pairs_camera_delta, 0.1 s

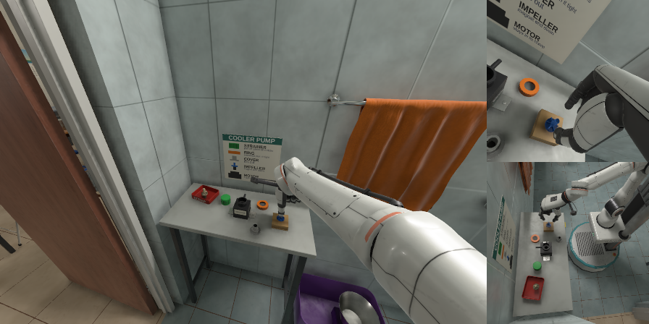R 166 189 684, 2 85 52, 37 -49 79, 27, tips 21 33 177, 21 100 178, 9 62 105, -14 57 94, -31 55 85. Camera 586, 0 -89 -46

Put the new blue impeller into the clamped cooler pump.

position x=+0 y=+0 z=+2 grip=-1 thumb thumb_x=-1 thumb_y=+0 thumb_z=+0 index index_x=+0 index_y=+0 index_z=+0 middle middle_x=+0 middle_y=+0 middle_z=+0 ring ring_x=+0 ring_y=+0 ring_z=+0 little little_x=+0 little_y=+0 little_z=+0
